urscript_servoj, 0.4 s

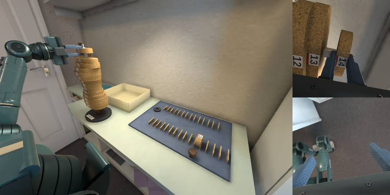R joints 0 106 29 120 -60 106 -141, 300 -358 222, 0 0 -100, 0 -100 0, 110. L joints 131 111 -74 81 108 -61 59, 310 706 405, 100 9 0, 0 -1 100, 21. Torso joints 249. Base. Head 42 26. Camera 97 61 428, 67 60 -44, 67 -74 0
servoj([0.0042, 1.8506, 0.5140, 2.1028, -1.0499, 1.8457, -2.4621]) # right
rq_move(0) # right
servoj([2.2881, 1.9372, -1.2880, 1.4139, 1.8773, -1.0676, 1.0292]) # left
rq_move(207) # left
set_torso([0.249])
set_base([0.000, 0.000, 0.0000])
set_head([0.7338, 0.4531])

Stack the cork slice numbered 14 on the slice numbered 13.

servoj([0.0028, 1.8528, 0.5146, 2.1027, -1.0489, 1.8442, -2.4618]) # right
servoj([2.2894, 1.9593, -1.3130, 1.4291, 1.8870, -1.0444, 1.0176]) # left
rq_move(218) # left
set_base([0.000, 0.000, 0.0001])
set_head([0.7320, 0.4537])
